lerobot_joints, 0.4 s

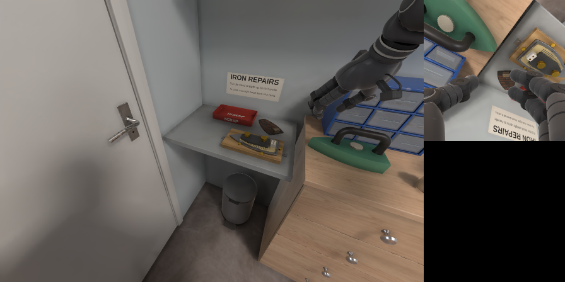R joints 151 44 -118 130 -70 15 64, 645 -202 1094, 47 5 -88, -31 95 -11, 46, tips 0 -35 176, 15 33 178, -15 33 178. Torso joints 473. Base. Camera 137 19 1302, 76 23 -61, 28 -96 0
{"j1.pos": 151.0, "j2.pos": 44.3, "j3.pos": -117.8, "j4.pos": 130.2, "j5.pos": -69.7, "j6.pos": 15.4, "j7.pos": 64.3, "grip.pos": 30, "thumb_x.pos": 0.0, "thumb_y.pos": -35.0, "thumb_z.pos": 176.2, "index_x.pos": 15.2, "index_y.pos": 33.0, "index_z.pos": 177.9, "middle_x.pos": -15.2, "middle_y.pos": 33.1, "middle_z.pos": 178.3, "t1.pos": 473.4, "forward.pos": 0.0, "left.pos": 0.0, "turn_left.pos": 0.0}

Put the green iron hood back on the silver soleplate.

{"j1.pos": 155.2, "j2.pos": 52.6, "j3.pos": -121.9, "j4.pos": 130.1, "j5.pos": -72.8, "j6.pos": 18.3, "j7.pos": 20.8, "grip.pos": 30, "thumb_x.pos": 0.0, "thumb_y.pos": -35.2, "thumb_z.pos": 176.2, "index_x.pos": 15.2, "index_y.pos": 32.9, "index_z.pos": 177.7, "middle_x.pos": -15.2, "middle_y.pos": 33.2, "middle_z.pos": 178.2, "t1.pos": 472.6, "forward.pos": 0.0, "left.pos": -0.1, "turn_left.pos": 0.0}
